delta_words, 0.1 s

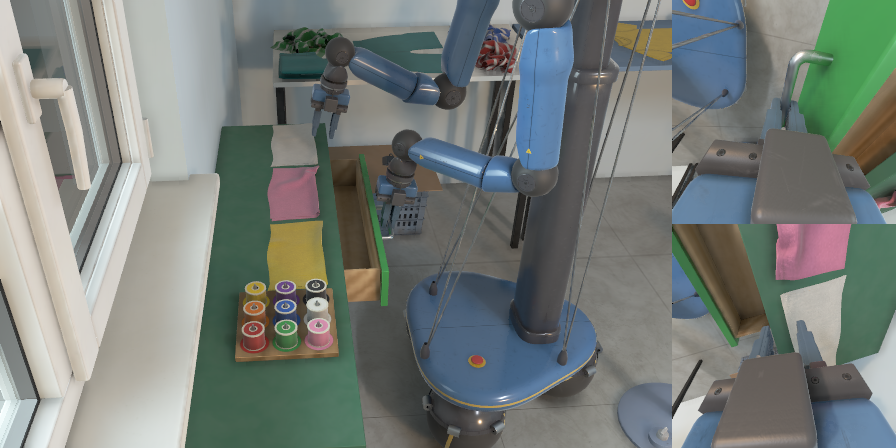R -38 849 1731, -21 98 -1, -98 -21 -5, 36. L 130 1008 1529, -17 99 0, -98 -17 -7, 12. Base. Camera 1682, 0 55 83, 100 0 0

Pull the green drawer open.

R right 0 L right 18 down 1 away 1 tipright 1 close 4 B500500500
